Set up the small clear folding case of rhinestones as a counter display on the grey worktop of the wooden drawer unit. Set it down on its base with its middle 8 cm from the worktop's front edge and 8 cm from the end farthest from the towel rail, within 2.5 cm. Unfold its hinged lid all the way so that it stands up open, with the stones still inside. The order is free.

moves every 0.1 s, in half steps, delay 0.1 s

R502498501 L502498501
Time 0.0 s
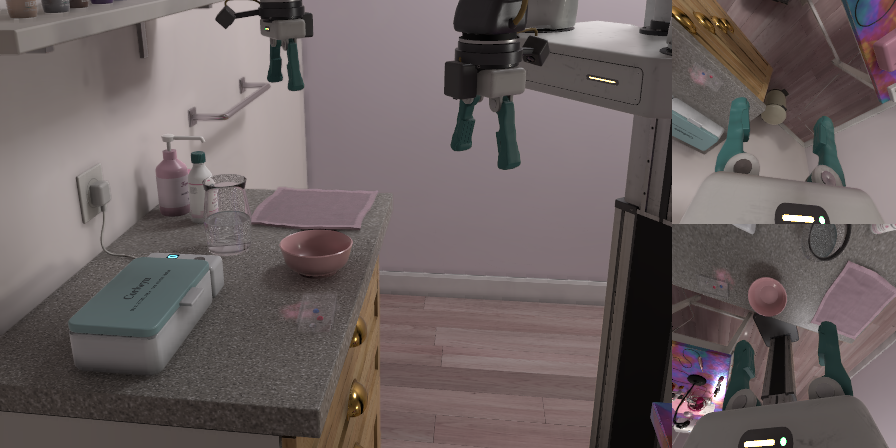C520 R477553545500600500456500590072e543463567 L539558452500600500544500410072e590457488

R487504497498500509500
R465514492495500522500
R446524488491500533500 L499502504500498500500
R439526486491500539500 L492508508500494502500
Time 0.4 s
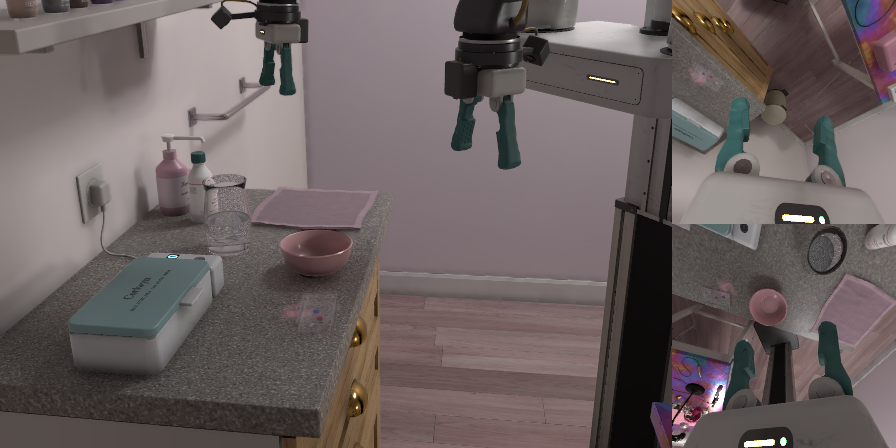C520 R471556544488599497456497590072e542464566 L539558452500600500545500411072e589457488

R437524484489498542500 L485516514500490502500
R437520484489498542500 L477524518500486502500
R439516486489498542500 L474528520501482504500
R441512485488500544500 L471532523501480504500
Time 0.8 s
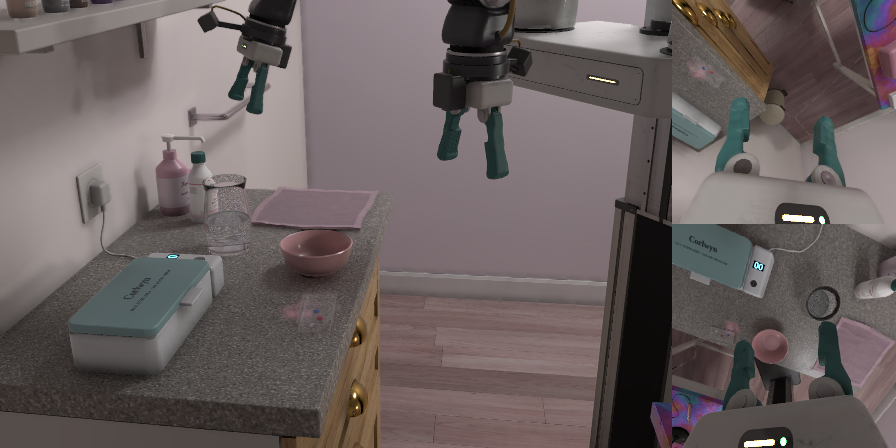C520 R458561541461592490457491590072e539467565 L534563455499600501553501415072e586460488

R445508486488498544500 L469532526501480504500
R450504487489498542500 L469532526501480504500
R452498489489498542500 L469532526501480504500
R456494488489498542500 L469534526501480504500
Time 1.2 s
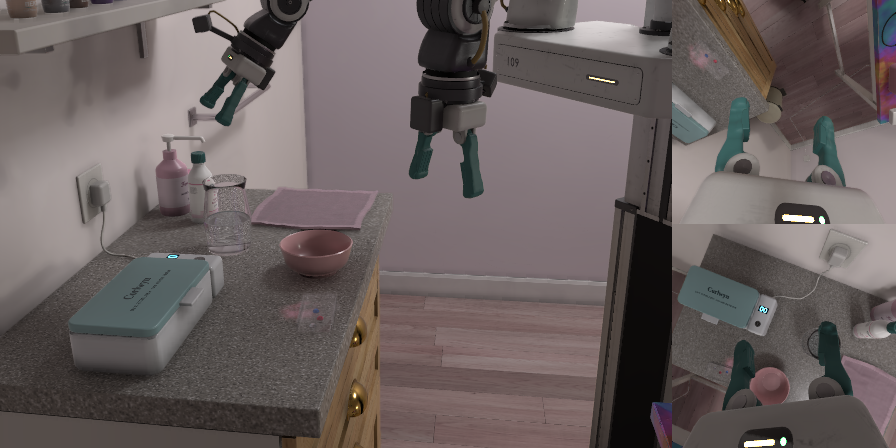C520 R447562538438576484459486590072e536471563 L527570460497600501564503424072e580464488

R462492488490498544500 L469534524501480506500
R469494489489498542500 L469532524501480506500
R481498488489494540500 L469532526501480504500
R494506485490486535500 L469532526501480504500
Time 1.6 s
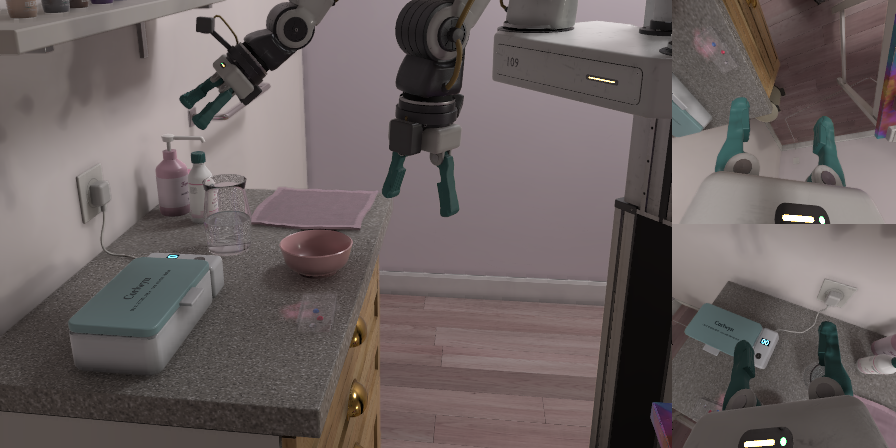C520 R440562535420555477462481590072e534476561 L520577465494600501575505434072e574470490

R507514484492476529500 L469534526501480504500
R515518484493468522500 L469532524501480506500
R523524482494464518500 L469532526503480505500
R530530481496462517500 L469532524503480503500
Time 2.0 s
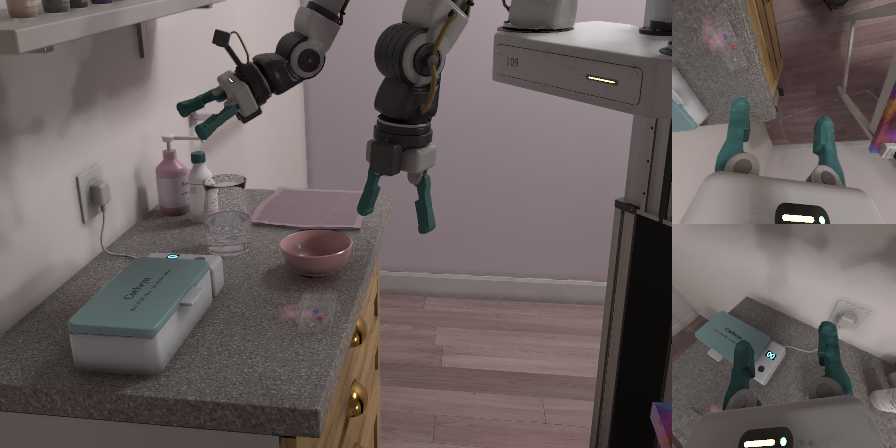C520 R442566532418540459448478582072e528481566 L514584470491600501583508445072e569476492

R537530481496462517500 L469534524501480504500
R539528483496460517500 L469534524501480504500
R543528484493460514500 L469532526501480506500
R550526484490462509500 L471530523501480504500
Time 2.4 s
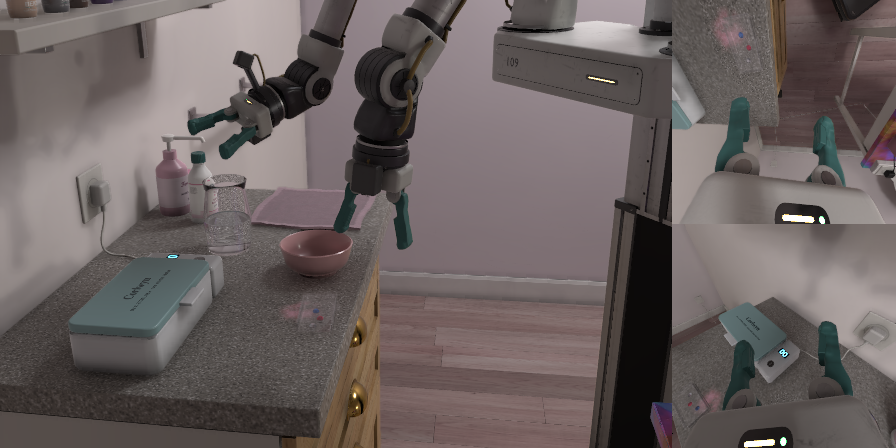C520 R449572528428529437431473567072e524488569 L507591475489599501590511458072e564483495

R561524488486464503500 L474530520501480504500
R570522490483464496500 L476528520501480504500
R576520492480464492500 L475526518501480506500
R581516493479464490500 L477526518501480506492
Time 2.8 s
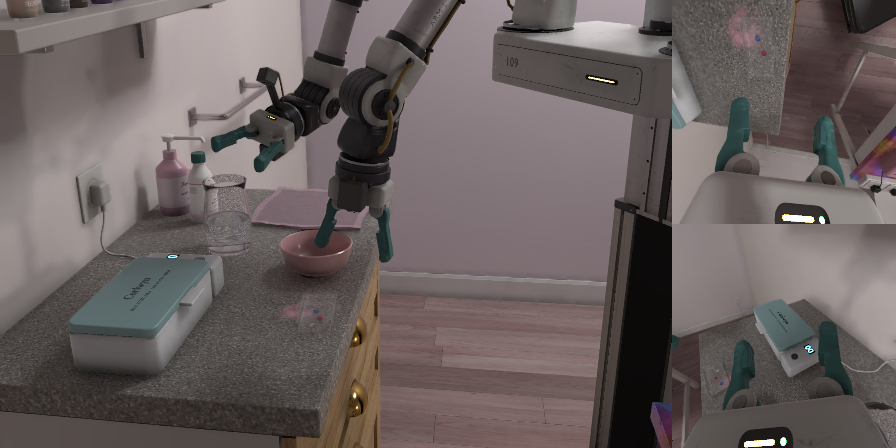C520 R462577525446521419416481551072e521493572 L501598479486599500595513471072e560490498

R583516493479464490500 L479524515501482504500
R581514493480464492500 L481524517500488502500
R581514495480464492500 L481526517500490502500
R581514495479464490500 L481526515501490504500
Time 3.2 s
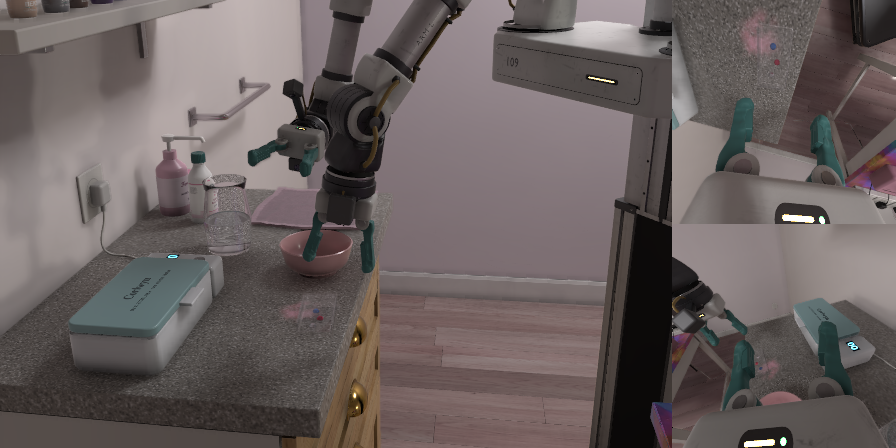C520 R478580524468511406405492531072e519499574 L496603483485599499597515481064e558497501

R577514496480466492500 L481526515501488504500
R569512496482470494500 L482526512501486504500
R547508499488478494500 L484524512501486504500
R524502498495488497500 L488520511500488502500
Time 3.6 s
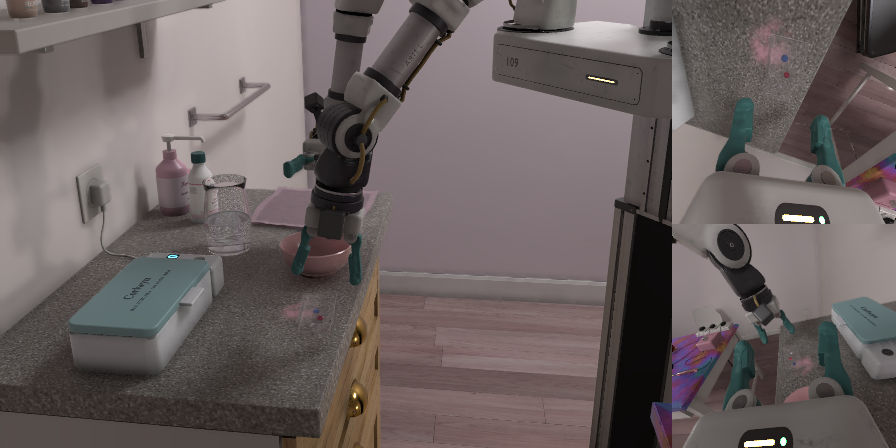C520 R491582523488501401401500512072e518506574 L492609486483599498598517490064e556504503

L493512506
L499504502500498502500
hold
hold
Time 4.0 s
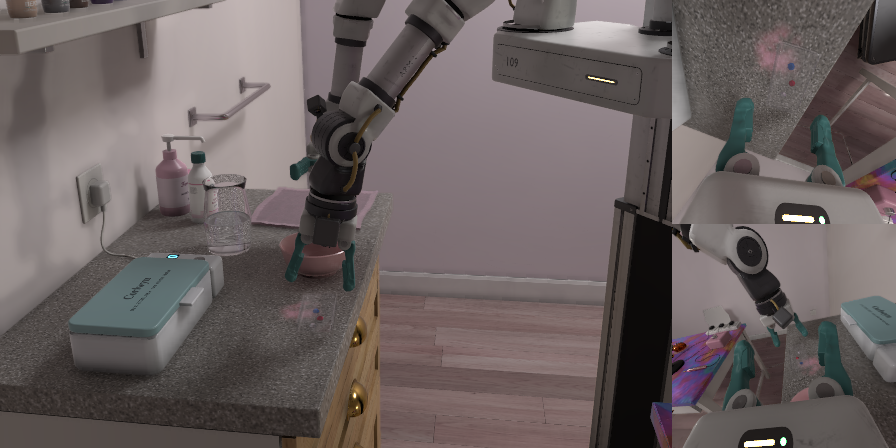C520 R492583523490500401401500510072e518506574 L491611487483598498598517493064e556507504

hold
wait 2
R504498499 L506496499
hold
R504496499
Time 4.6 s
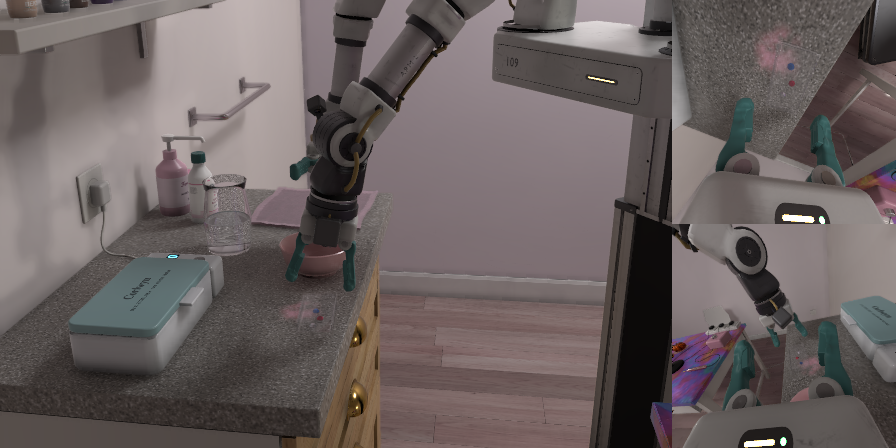C520 R492583523490500401401500510072e518506574 L491611486482598498598517493064e556506504

hold
hold
L501500498
L498518492
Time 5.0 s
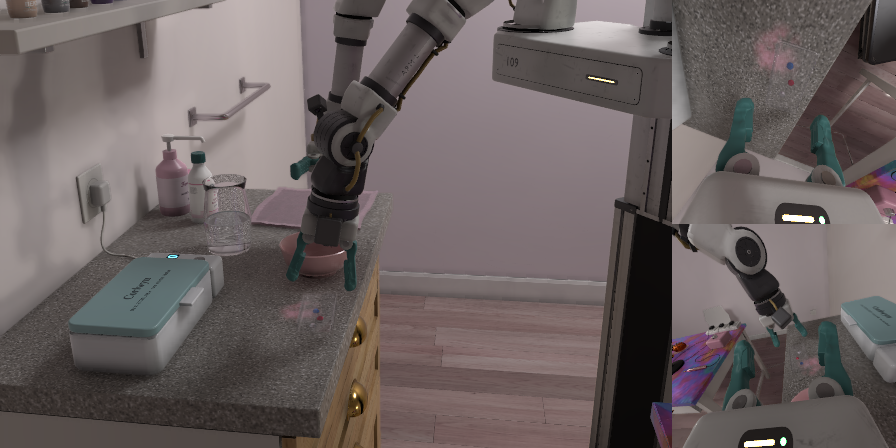C520 R492582523490500401401500510072e518506574 L491611486482598498598517493064e556506504

L495536489
L495544489
L496538491
L497532495
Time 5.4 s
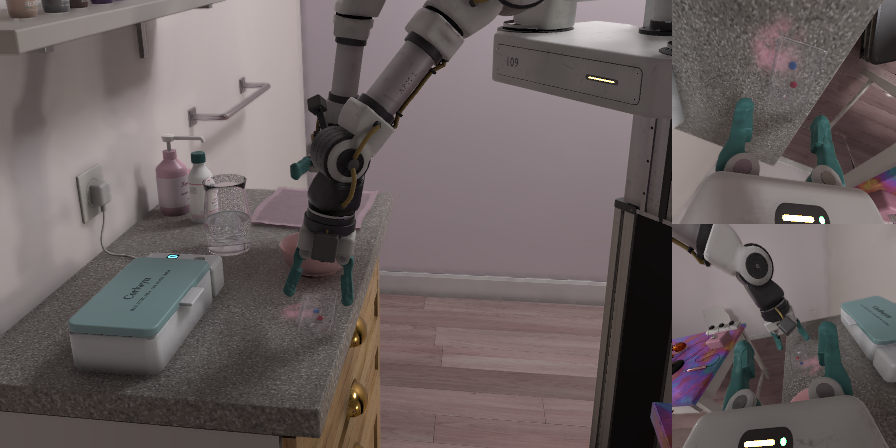C520 R492582523490500401401500510072e518506574 L489618485483598498598517493064e556516502

R504498499 L497528497
L498528499
L498526499
L500516500
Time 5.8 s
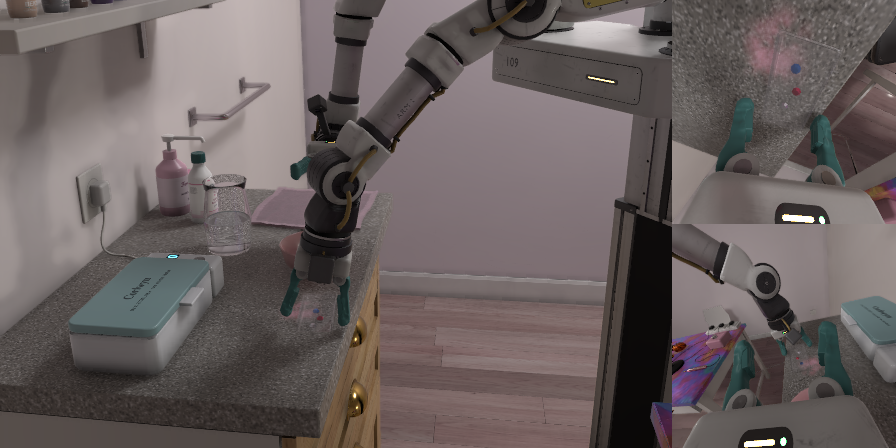C520 R492582523490500401401500510072e518506574 L488624484483598498598517493064e557525501

hold
hold
hold
L504502499500500500460
L504502499500500500460
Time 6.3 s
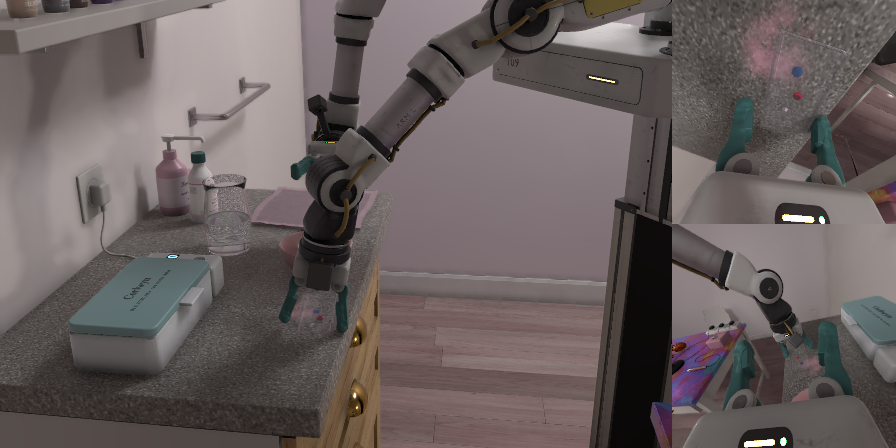C520 R492582523490500401401500510072e518506574 L488625484483599498598517493064e557526501

L504502499500500502460
L502502500499500502460
L500502500499500502460
L500502500500500502490
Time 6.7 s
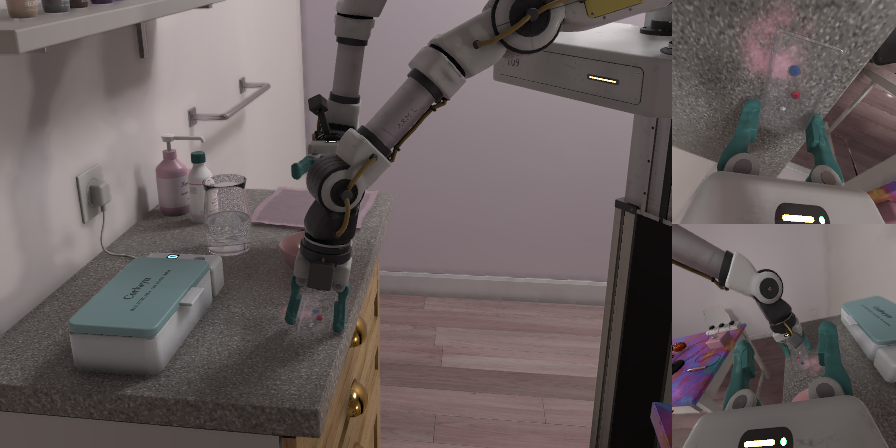C520 R492582523490500401401500510072e518506574 L488625484483599498598517493049e557526501

L502502500500500502490
L502502500500500502490
hold
hold
hold
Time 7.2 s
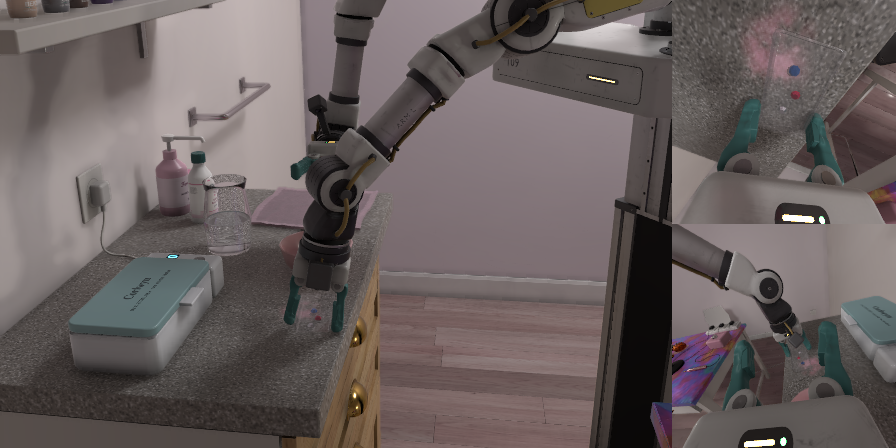C520 R492582523490500401401500510072e518506574 L488625484483598498598517493049e557526501

hold
L504478501
L504450501
L502420501
R503498497 L504406501
R502498483 L504394501500502498500
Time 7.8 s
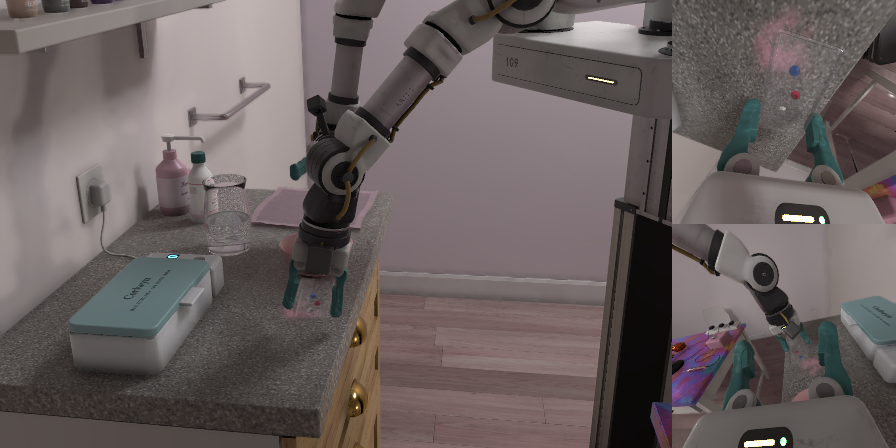C520 R492582523490500401401500510072e518506574 L488615484482598498598518493049e556511502

R500498463 L504392501500504498500
R498498449 L504394501500504498500
R499498443 L502398501
R498498447 L502414501500502498500
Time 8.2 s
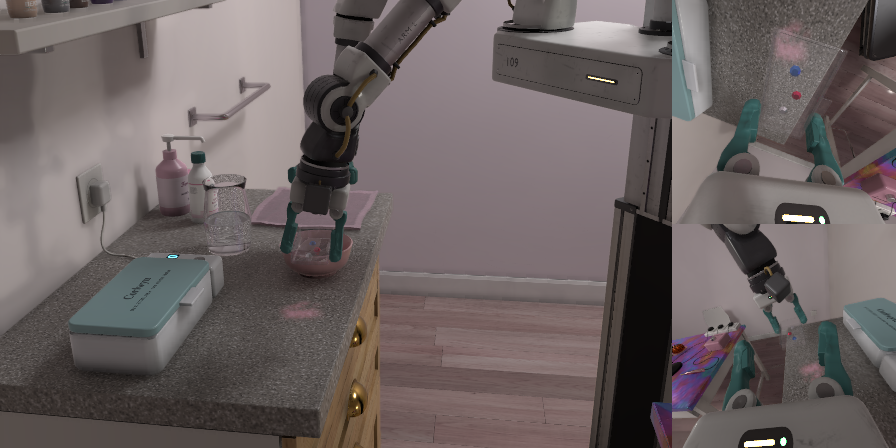C520 R491583515490500400400500510072e519507571 L488594484482598498598518491049e558494504

R500498457 L502434501500502500500
R501498477 L504462501
R502498491
R502498500
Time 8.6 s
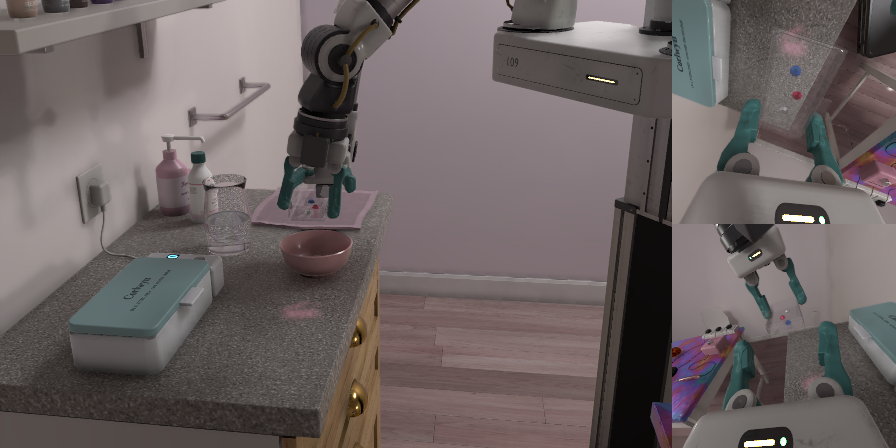C520 R491582508490500401401500510072e519507568 L488583484482598498598518490049e560488505

hold
hold
hold
R502498483
R500500465500498500500
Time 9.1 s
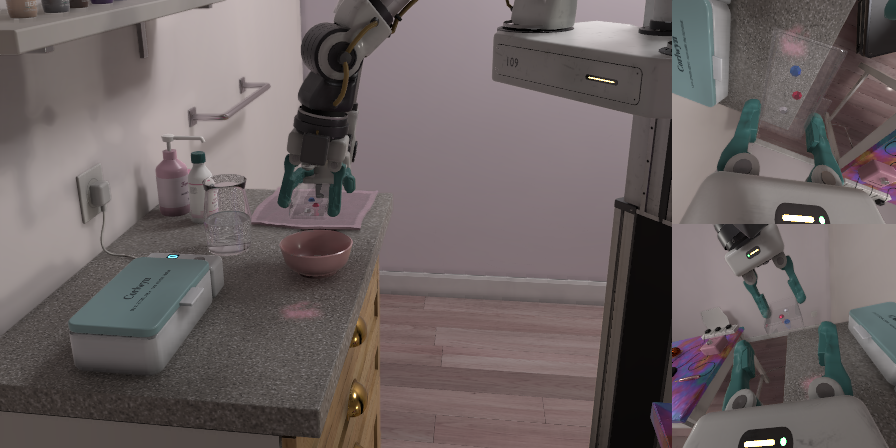C520 R490582508490500401401500510072e519507568 L488583484482598498598518490049e560488505

R497500453
R497500451500498500500
R498498455
R499500461
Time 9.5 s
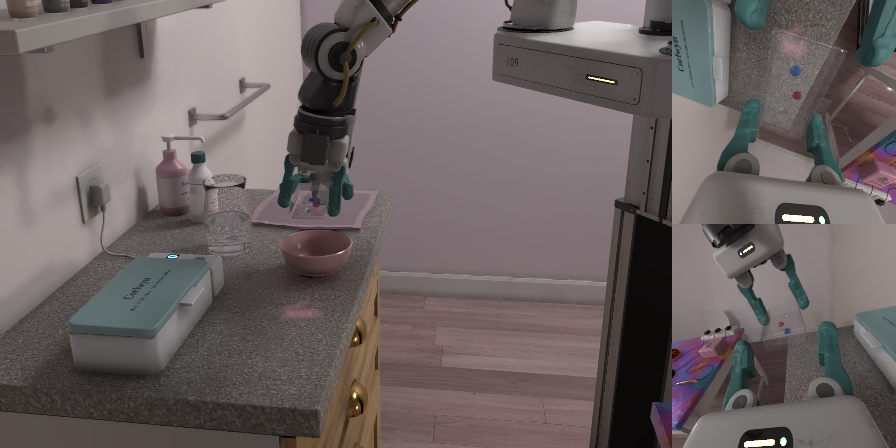C520 R489583499492500400400500508072e521510564 L488583484482598498598518490049e560488505

R501498477
R502498491
hold
R502498501500500500460
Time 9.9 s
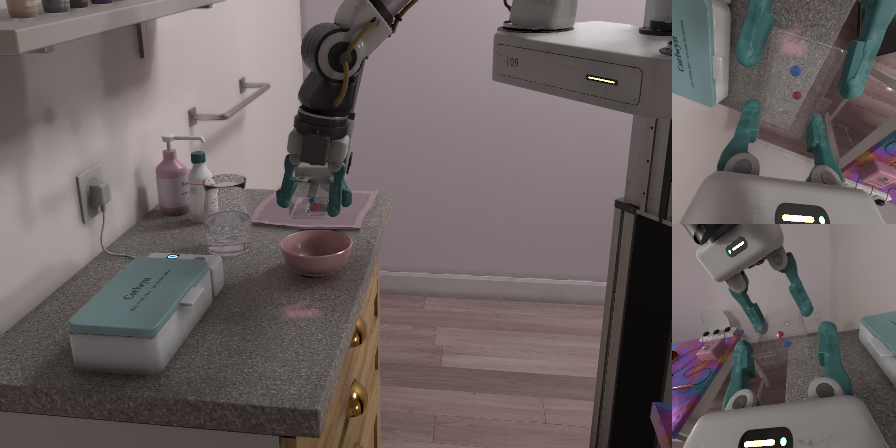C520 R489583495492500400400500508072e521510563 L488583484482598498598518490049e560488505

R502498501500498500460
R502498500500498502460
hold
R504498501500500500460
R502498501500502500460
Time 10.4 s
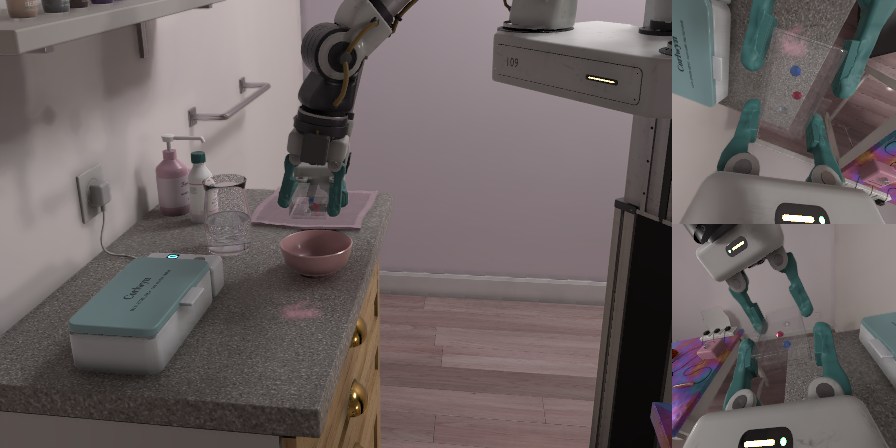C520 R489583494493500400400500507054e521511563 L488583484482598498598518490049e560488505

R502498501500502500490 L504498499500502500523
R502498500500500500490
R502498500500500500490
L502498500500500500500
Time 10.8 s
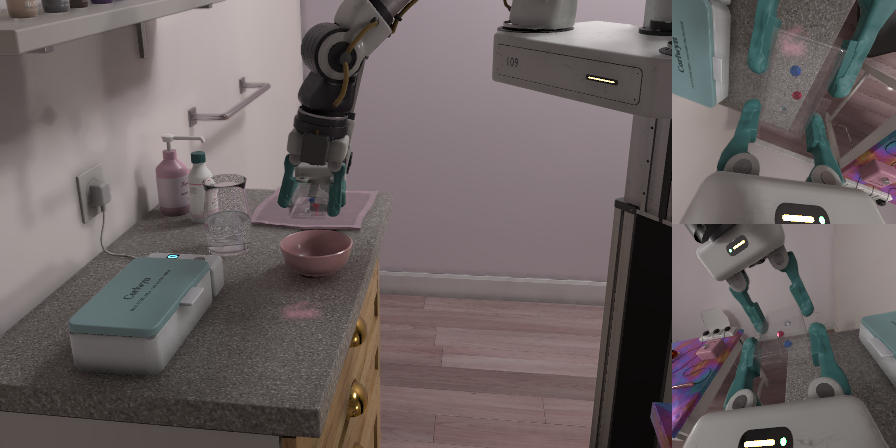C520 R489583494492500400400500508054e521511563 L488583484482598498598518490049e560488505

hold
R502496501
L502500501
L502510501503498505500
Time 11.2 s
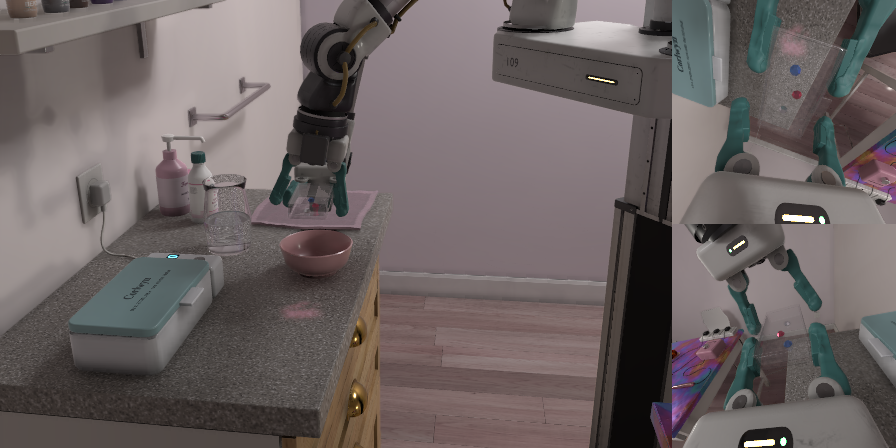C520 R489583495492500400400500508054e521510563 L488583484482598498598517490072e560488505

L500522502505498513500
R502498500 L498528500506498515500
L499526502505498513500
L501516512504498509500
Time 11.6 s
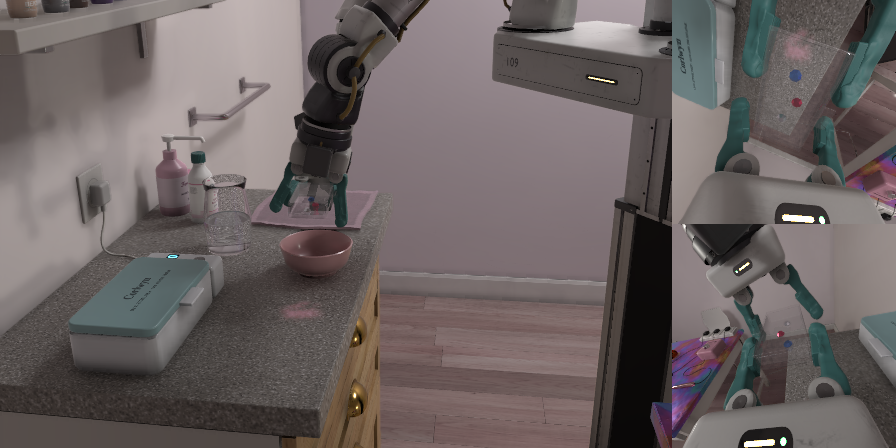C520 R489583495492500400400500508054e521510563 L487588485475597501596525491072e560489502

L504504518
L505498521
L504498518
L503498512
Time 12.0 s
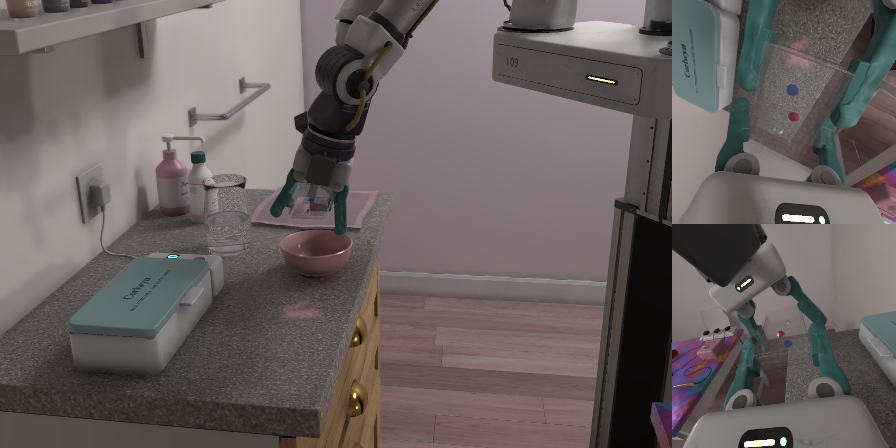C520 R489583495492500400400500508054e521510563 L487589488472596502596528493072e560488503

L501498504
hold
hold
hold
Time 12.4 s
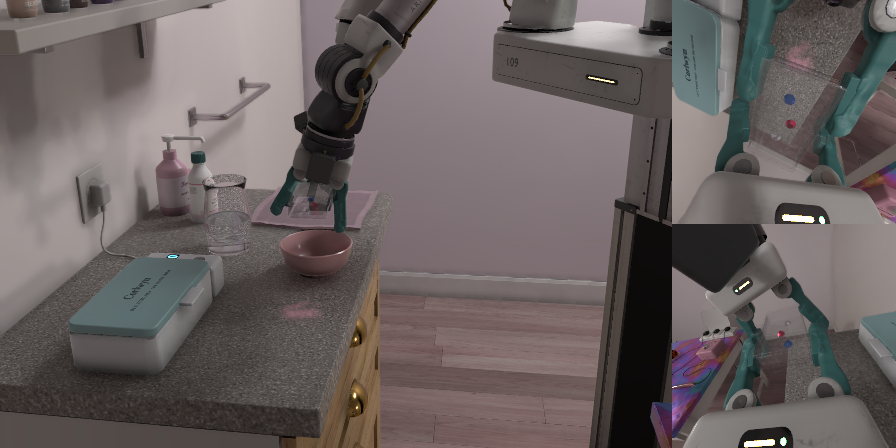C520 R489583495492500400400500508054e521510563 L487589489472596502596528493072e560488503

L502498501500500500460
L502498501500500500460
L502498500500500500460
hold
L504498499
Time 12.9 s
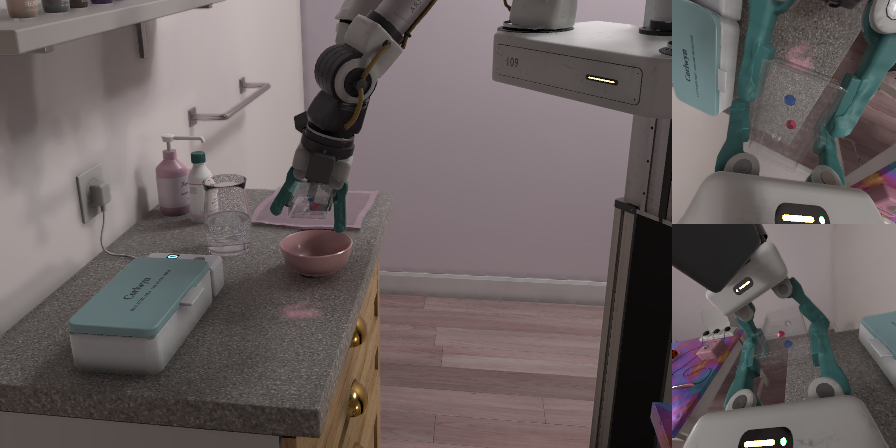C520 R489583495492500400400500508054e521510563 L487589489472596502596528493070e560489503

L506498501500500500460
L506498501500500500490
L504498501500500500490
L504498501500502500490
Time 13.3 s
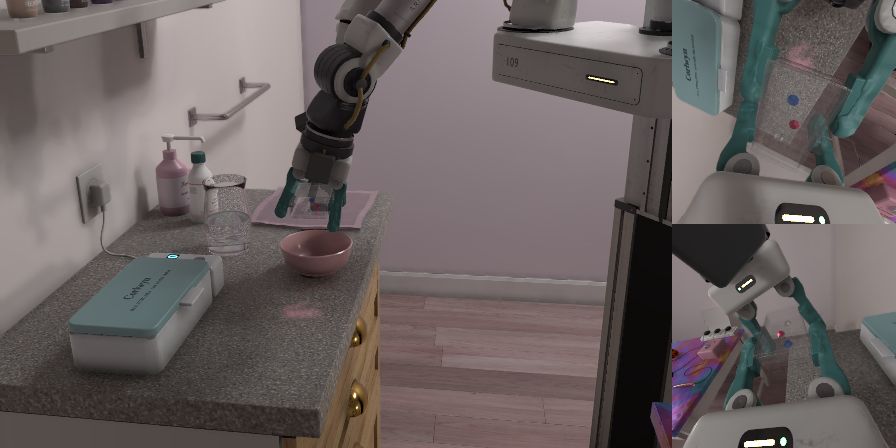C520 R489583495492500400400500508054e521510563 L487589489472596502596528493056e560489503

L504498501500502500490
hold
L506498501500500500500
hold
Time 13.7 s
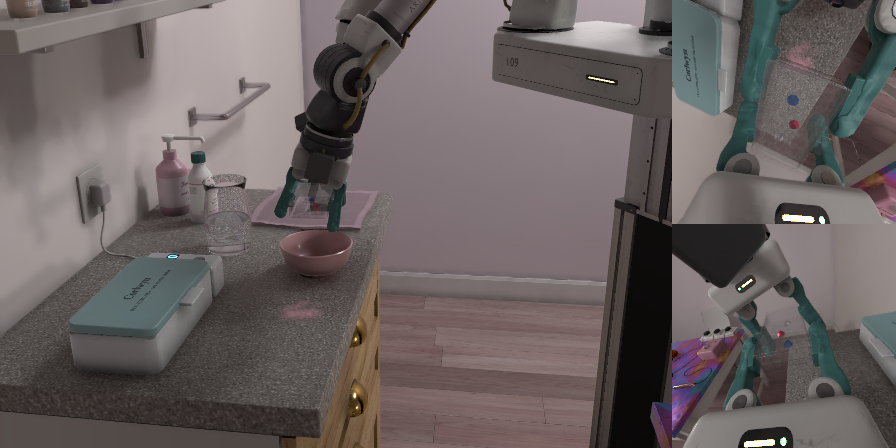C520 R489583495492500400400500508054e521510563 L487589489472596502596528492056e560489503

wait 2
R498500500501500504500
R498500500500500508500 L506498501500500498500
R498500500501502512500 L506498501499502496500
R498500500501502514500 L508496500500502492500
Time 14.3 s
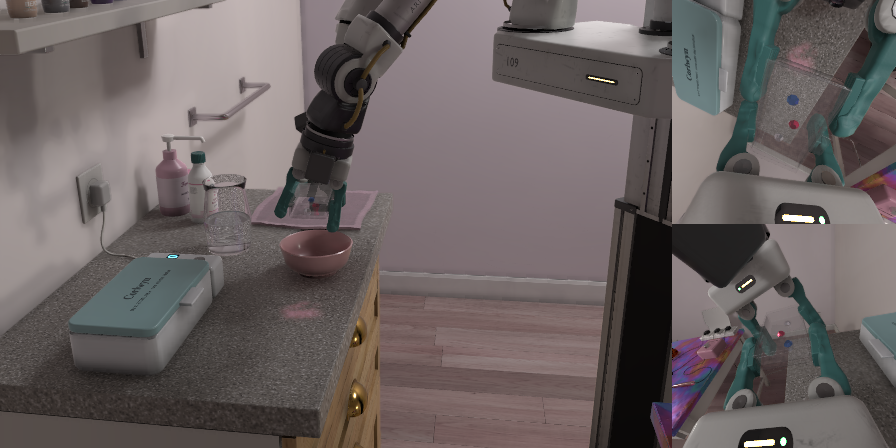C520 R489583495493500400400499507054e521511563 L487589489471596502595529493056e560488503

R498502500502502518500
R498502500502500518500 L508496500502500489500
R498502500502502516500 L509498502502500489500
R498502500501502514500
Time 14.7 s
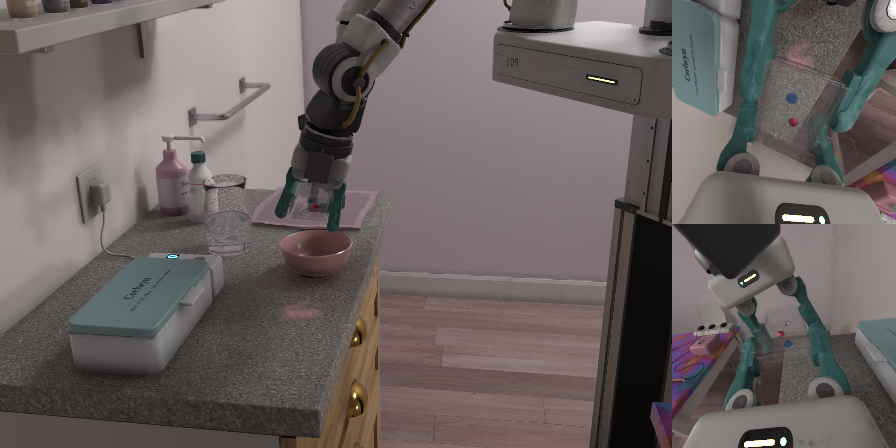C520 R489583495493500400401491507054e521511562 L487589489475597502596525492054e560490504

hold
R500498500 L506496501500500498490
hold
L506498501
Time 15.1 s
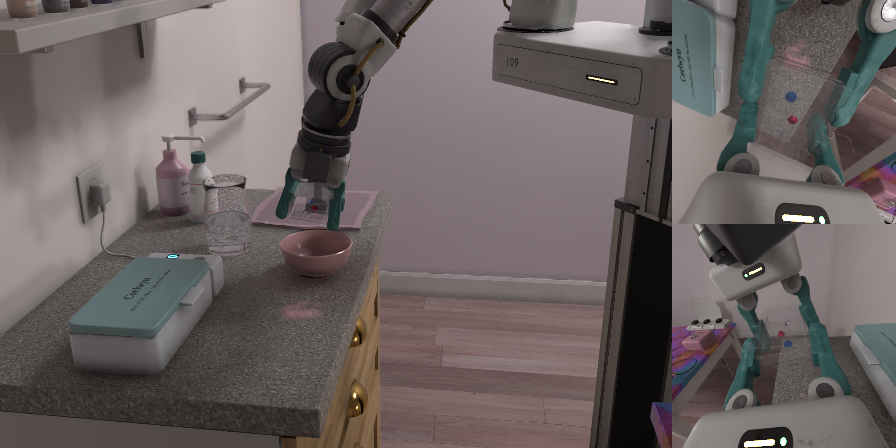C520 R489584495493500400401486507054e521511562 L487589489476597501597524492054e560490504

hold
hold
hold
hold
hold
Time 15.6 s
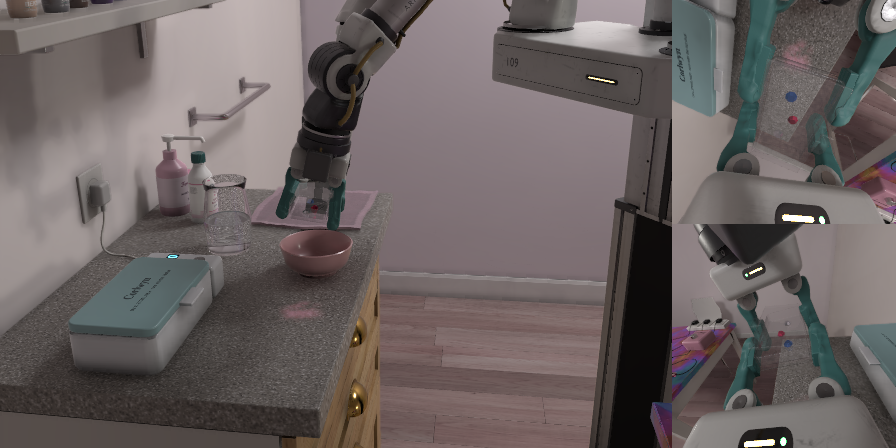C520 R489584495493500400401486507054e521511562 L487589489477597501597524492053e560490504

hold
L506498501502500500519
hold
hold
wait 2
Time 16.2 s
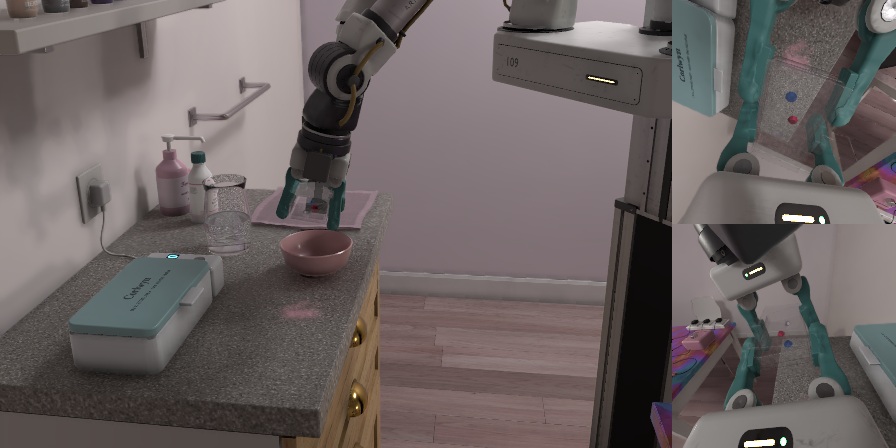C520 R489584495492500400401486508054e521511562 L487589489477597502597523492065e560490504

hold
R504498499499500496500 L502490500500500508500
R504496499499500488500 L500478502501500520500
R504494501498500482500 L500464502501500533500
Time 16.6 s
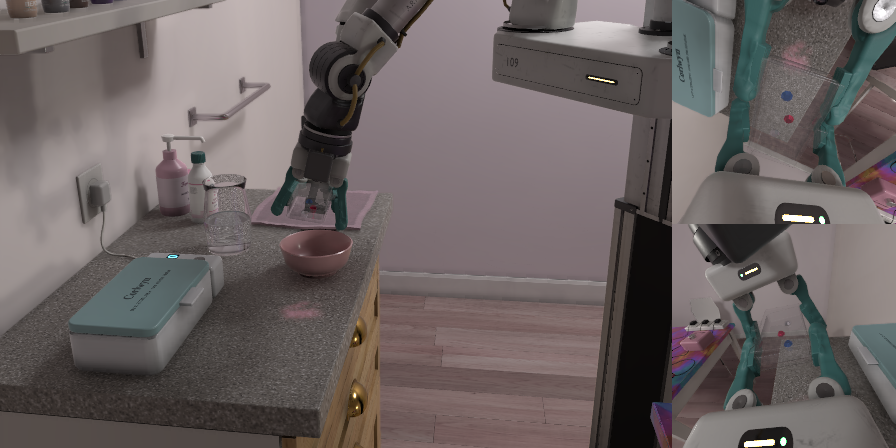C520 R489584495492500400401488508054e521511562 L487588489473596502596527492072e561486503

R506492501497500480500 L502456501503500538500
R506494501498500484500 L504452499503500540500
L504454499505500540500
L502456500505498538500
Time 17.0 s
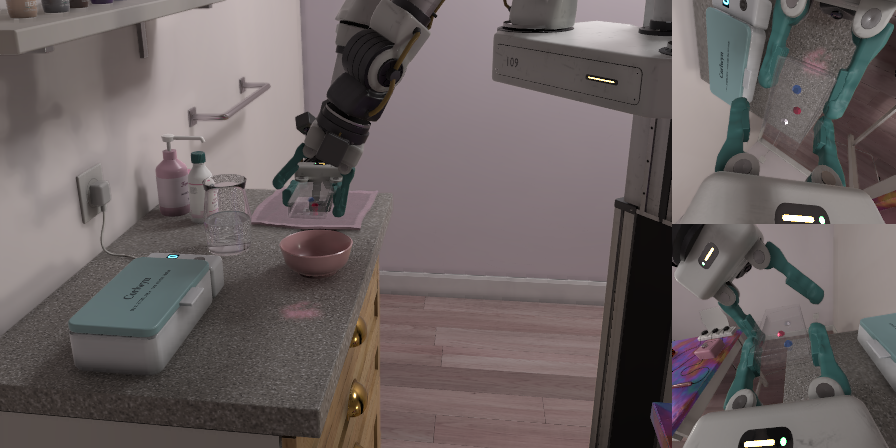C520 R489583495492500400400500508054e521511563 L487579489449586504586551493072e568477491

L500456498507496537500
L491452496512490532500
L484450492520482524500
L477458491526478512500
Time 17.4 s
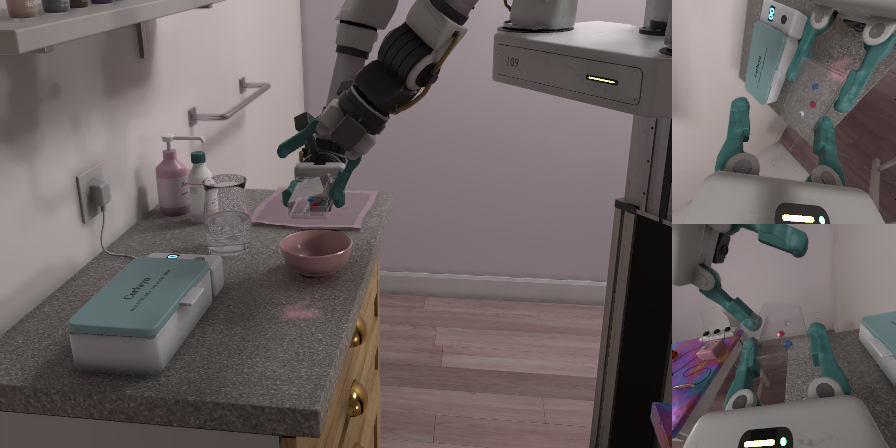C520 R489583494492500400400500508054e521511563 L486570488430571505572570501072e577477474

L471468490528474506500
L467476491529474501500
L467482491531474499500
L469488489530474497500
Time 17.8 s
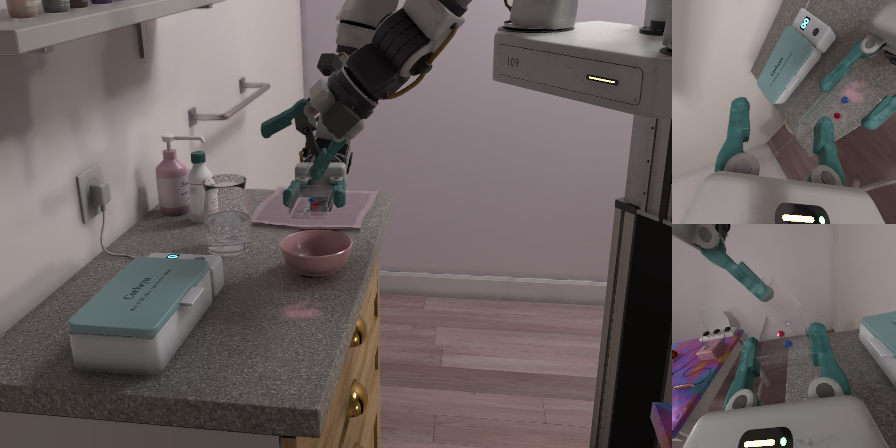C520 R489583495492500400400500508054e521511563 L480564486427568506567569527072e576478474

L473494488528472497500
L482498492529474499500
L496504493530474503500
L513508493530474505500
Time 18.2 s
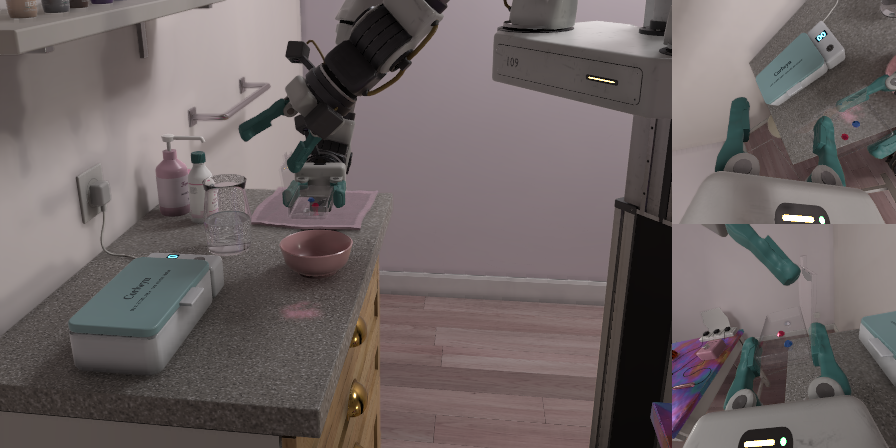C520 R489583495492500400400500508054e521511563 L474564484427568506560560553072e575480474

L527512492530476507500
L531510493529476510500
L532510495529476510500
L530512495530476507460
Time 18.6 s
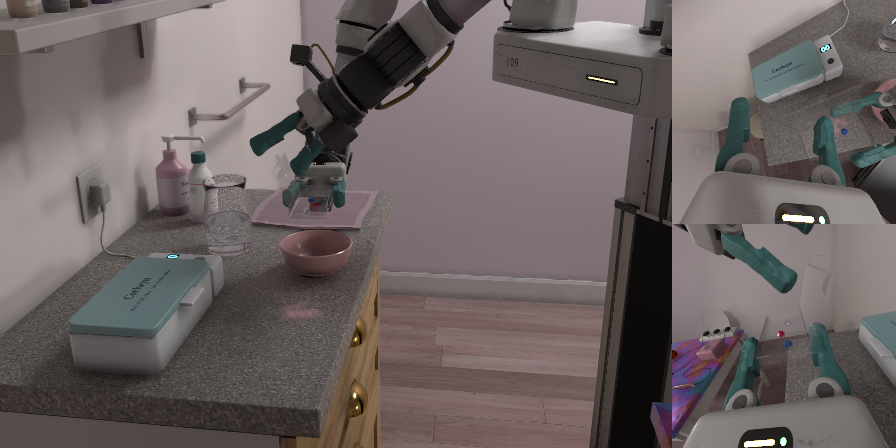C520 R489583495492500400400500508054e521511563 L479566482422563507546549574072e582490459

L528514496530476505460
L524516496531478503460
L520516497531478501500
L520518497531478499460
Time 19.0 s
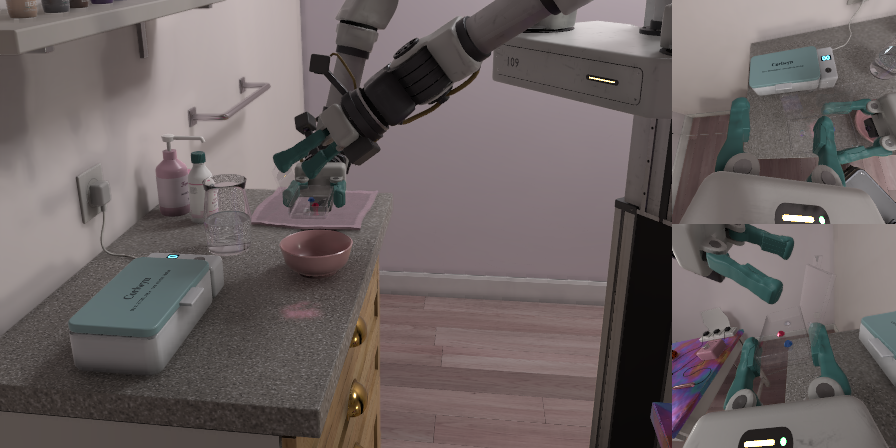C520 R489583495492500400400500508054e521511563 L484569481420559507531532589056e589500451

L518518498533476499472
L516520498533476499500
L516522498533476499500
L512524499526482498500
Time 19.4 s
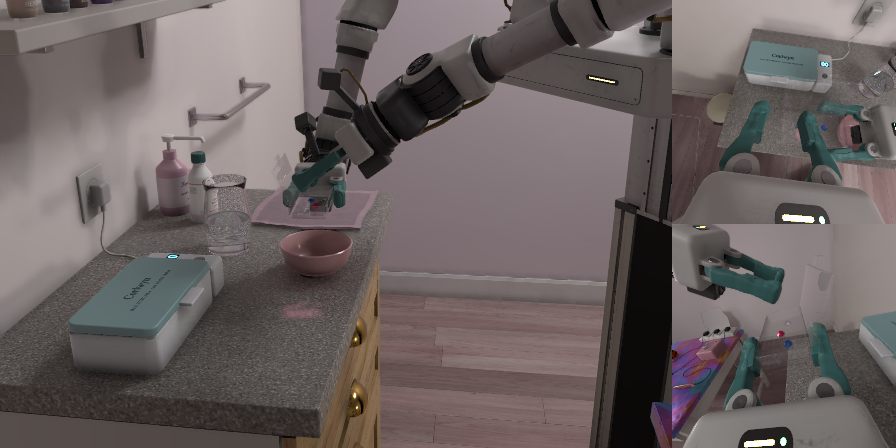C520 R489583495492500400400500508054e521511563 L487573480419559506515511598029e594509447

L506526501516488498500
L500528500508494500500
L494530501
L495524503500500500500
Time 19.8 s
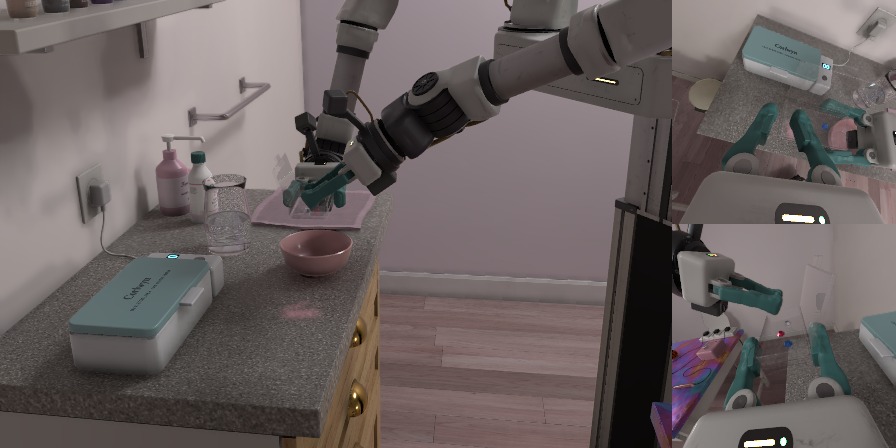C520 R489583495492500400400500508054e521511563 L488579480419558507508499600015e594516447

L499512502
hold
hold
L502496501500500500485
